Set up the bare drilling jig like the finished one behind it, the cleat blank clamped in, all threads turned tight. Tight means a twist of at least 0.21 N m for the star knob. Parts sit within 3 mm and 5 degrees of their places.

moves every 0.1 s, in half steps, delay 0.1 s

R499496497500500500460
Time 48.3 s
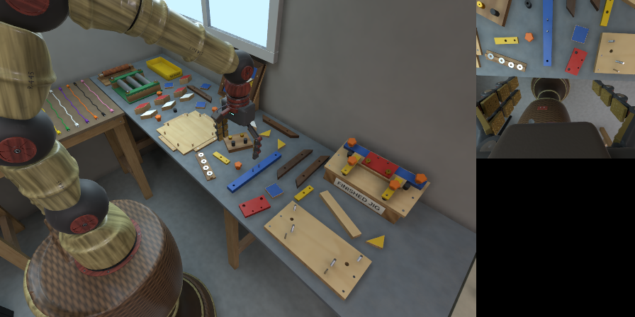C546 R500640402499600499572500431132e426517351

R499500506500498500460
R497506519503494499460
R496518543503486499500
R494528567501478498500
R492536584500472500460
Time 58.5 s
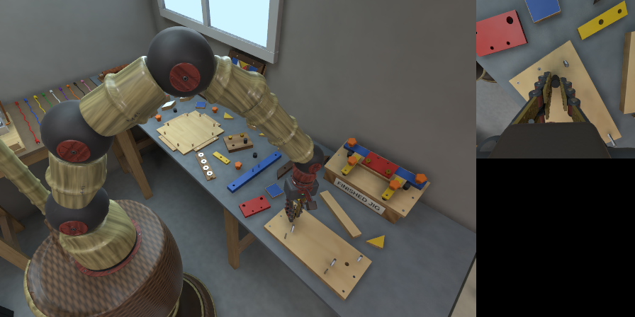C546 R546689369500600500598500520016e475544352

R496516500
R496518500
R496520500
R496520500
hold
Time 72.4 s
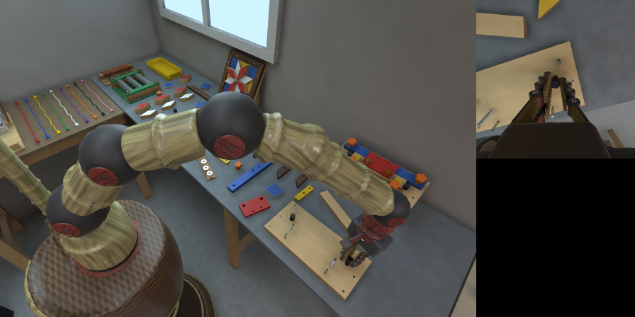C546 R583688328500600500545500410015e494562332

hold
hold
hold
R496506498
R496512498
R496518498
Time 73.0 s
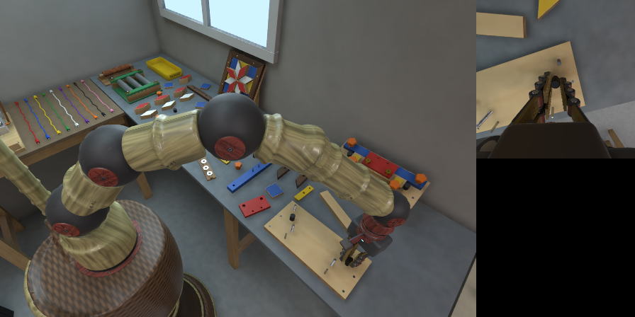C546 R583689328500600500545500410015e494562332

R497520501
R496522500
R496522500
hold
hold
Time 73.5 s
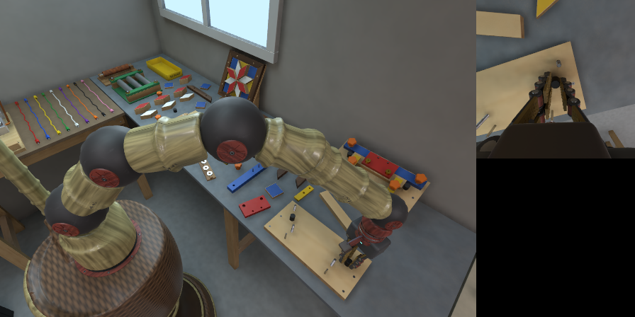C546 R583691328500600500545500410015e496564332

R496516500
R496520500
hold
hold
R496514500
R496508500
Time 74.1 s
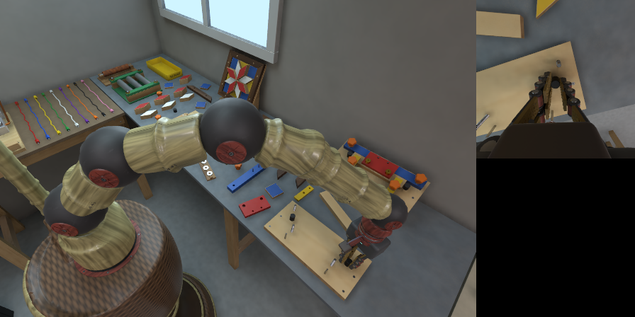C546 R583691328500600500544500410015e496565332

R495502502
R495498502500500500510
R495496502500500500508
hold
hold
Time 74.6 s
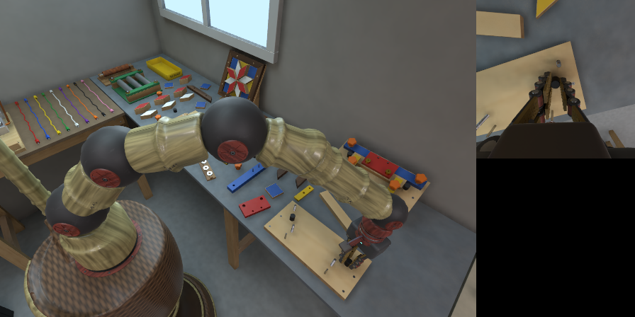C546 R583691328500600500544500410015e495564332

hold
hold
R496494498
R496488498
R496476500
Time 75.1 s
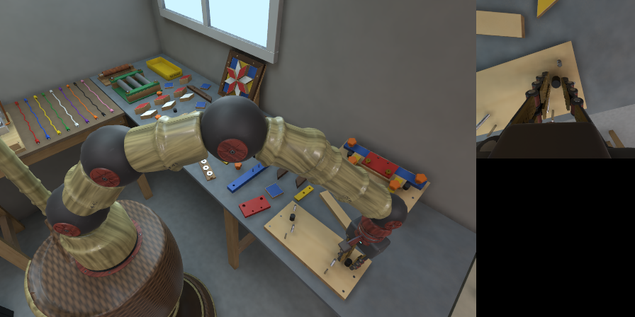C546 R583691328500600500544500410023e495563332

R496466500
R497462501
R498466499
R498476499
R497486501
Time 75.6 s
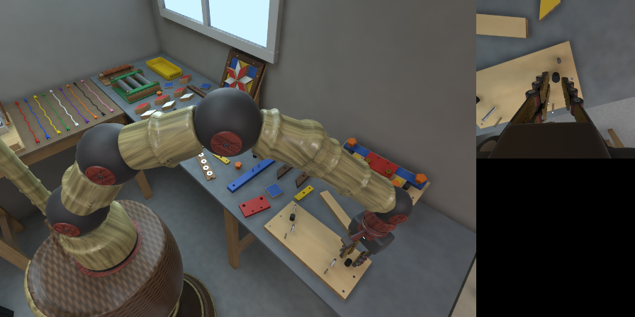C546 R582684328500600500544500410023e493560332

R497494501
hold
R498496499500500500476
hold
hold
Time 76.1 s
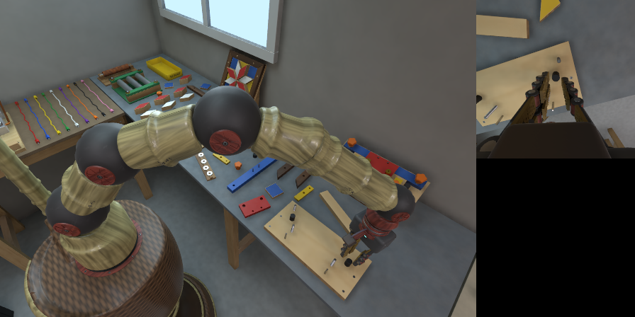C546 R583683328500600500544500410023e492559332

hold
hold
hold
R496496500
hold
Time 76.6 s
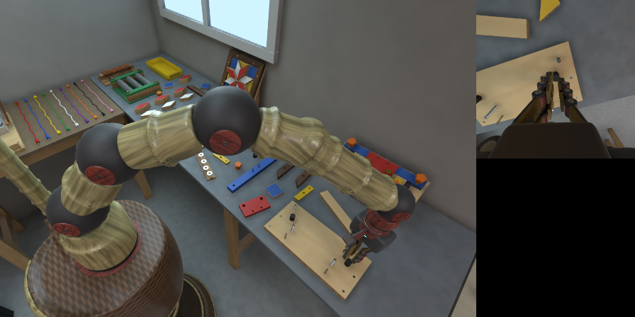C546 R583683328500600500544500410008e493559332

R497498501
R497504501
R497510501
R496514500
R496514498
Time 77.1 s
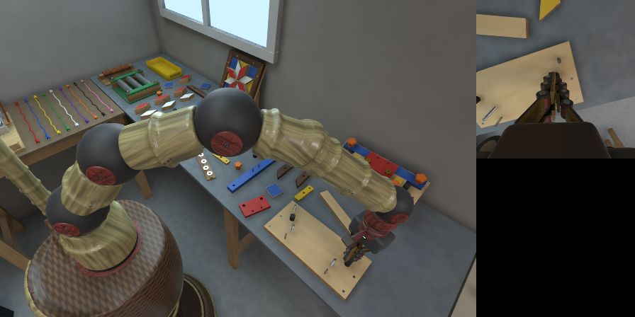C546 R583685328500600500544500410000e493560332

R496512498
R497512501
R497514501
R497514501
R497518501
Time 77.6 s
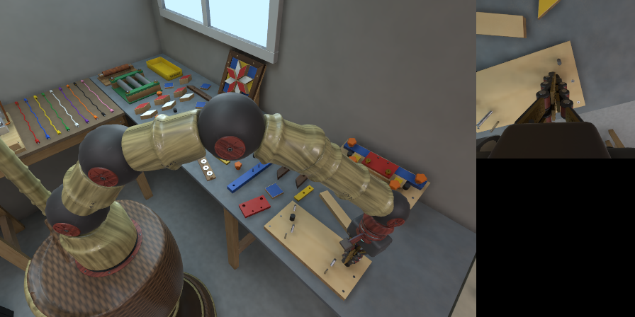C546 R582689328500600500544500410000e494562332

R497524501
R497526501
hold
hold
R496512500
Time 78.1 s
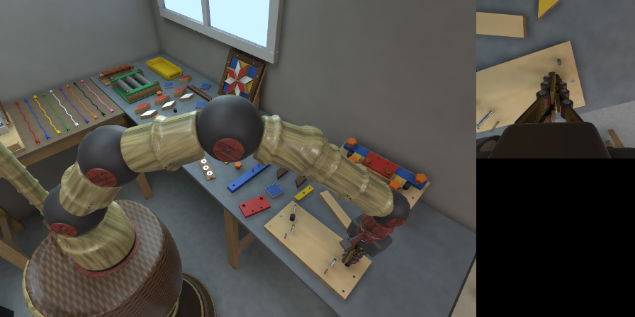C546 R582689328500600500544500410000e495563332

R496494500500500500537
R496468500
R495442502
R484434514
R473448531501498498500
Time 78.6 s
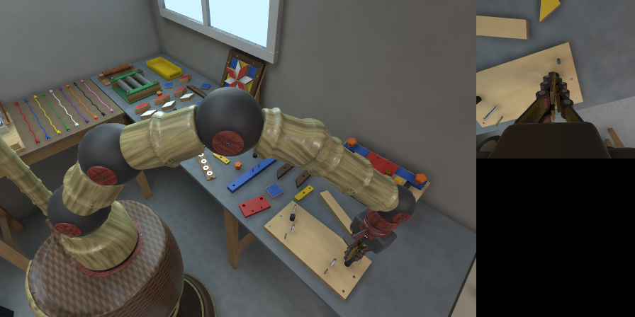C546 R583682329500600500544500410001e493560332

R462472555
R452486574500498500500
R444496586499496502500
R442494589500496500500
R441494591502496501500
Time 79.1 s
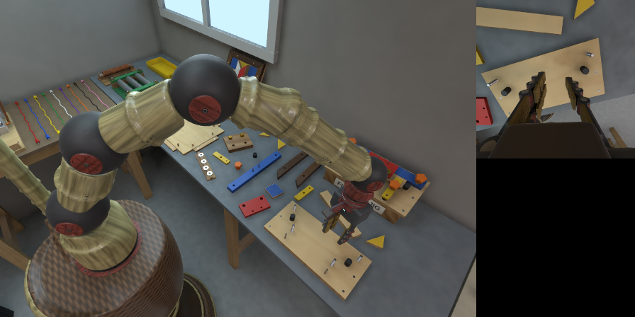C546 R571677346500600500547500412043e484550340

R439496590502494501500
R440498588502494501500
R442496589500492500500
R439496590502492501500
R441496591502492501500
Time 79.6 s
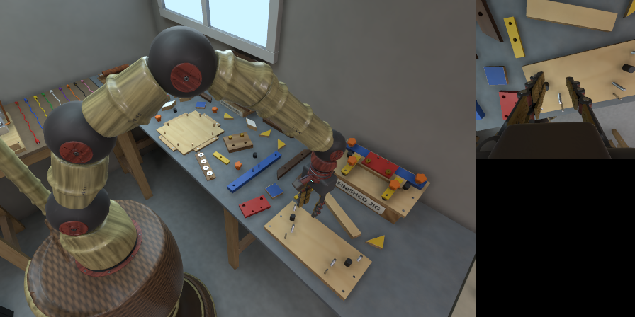C546 R556677370501600499552499415043e475544351

R439496590502490501500
R439496590502490501500
R439496590502490501500
R442496589502490501500
R442496589502492501500
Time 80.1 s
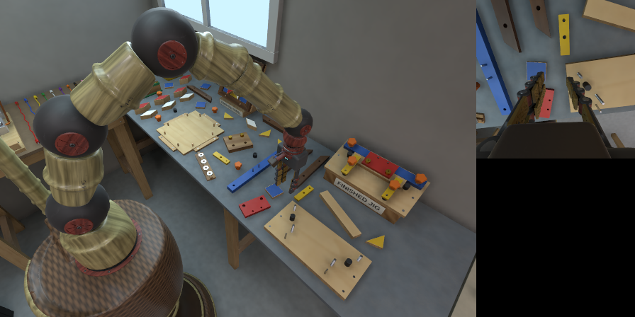C546 R541677395500600500559500419043e467540362

R441496591502494501500
R441496591502494501500
R440500588502494501500
R443506583502494501500
R448516577
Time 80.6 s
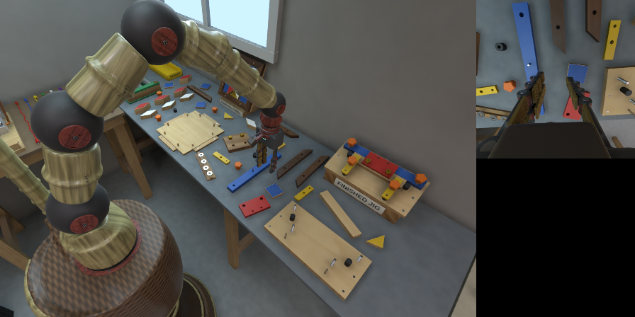C546 R526677419501600500564500423043e460539372

R460528558502496501500
R476536537
R489534517502498501500
R495524504
R498510499
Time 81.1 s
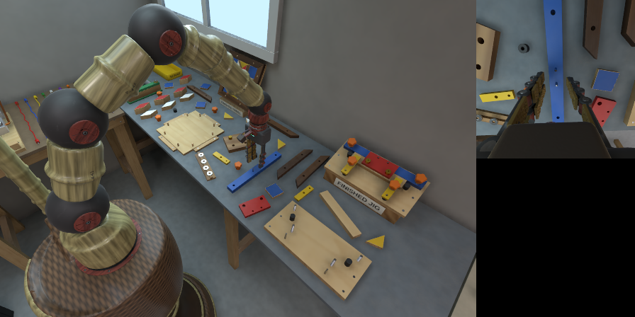C546 R518686431500600500566500425043e459544381

hold
hold
hold
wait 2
R500498496
R501498494
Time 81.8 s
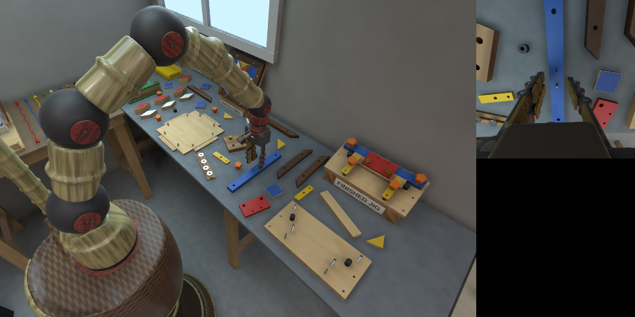C546 R518686431500600500566500425043e459545382

Re514502512
hold
hold
hold
R498510499
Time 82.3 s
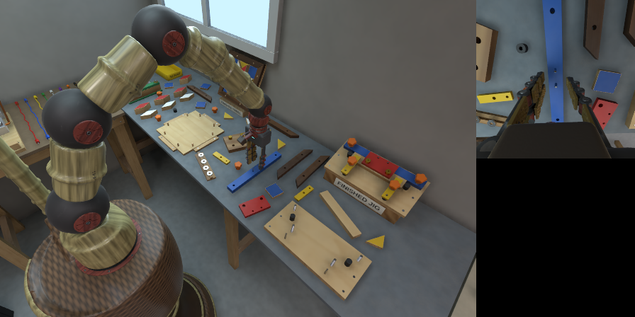C546 R518687430500600500566500425043e460544382

R498524499
R499536497
R501538498
R499530497
R498518499
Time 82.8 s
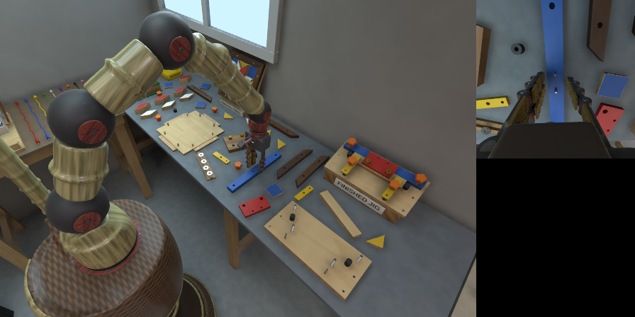C546 R518693430500600500566500425043e463548384

hold
R499500497
hold
R499498497500500500483
hold
hold
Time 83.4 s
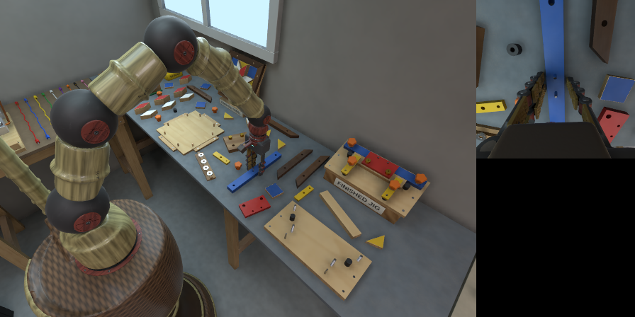C546 R519697430500600500566500425043e464550385

hold
hold
hold
hold
hold
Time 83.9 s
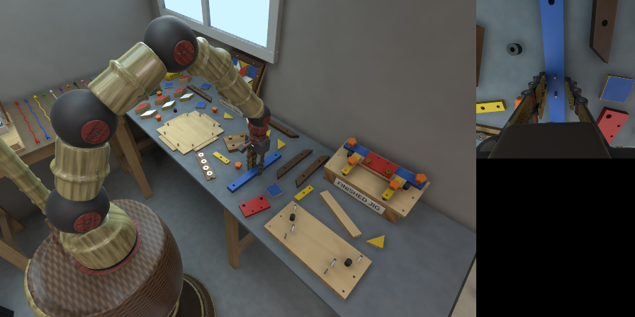C546 R518697430500600500566500425034e464550385

hold
hold
R499496497500500500490
hold
hold
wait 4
